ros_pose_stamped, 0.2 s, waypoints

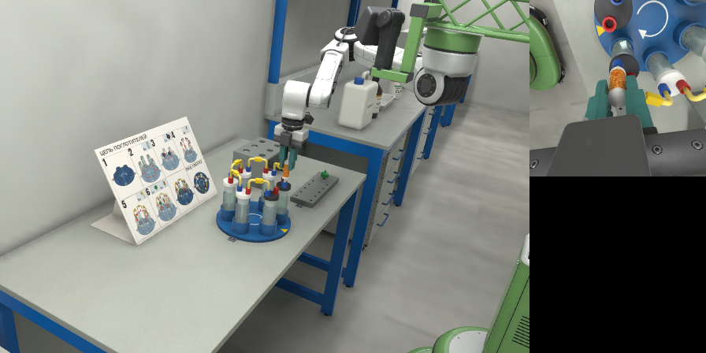R 680 189 1024, 0 0 -100, 100 8 0, 20. Base. Camera 80 1342 1583, 46 -78 -42, -83 -54 10
pose: {position: {x: 0.6800, y: 0.1891, z: 1.0244}, orientation: {x: 0.679, y: 0.734, z: -0.001, w: 0.001}}
gripper: {position: 0.0197}
base: {forward: 0.0000, left: 0.0000, turn_left: 0.000}

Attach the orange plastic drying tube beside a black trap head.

pose: {position: {x: 0.6805, y: 0.1891, z: 1.0205}, orientation: {x: 0.679, y: 0.734, z: 0.000, w: 0.002}}
gripper: {position: 0.0141}
base: {forward: 0.0000, left: -0.0001, turn_left: 0.000}
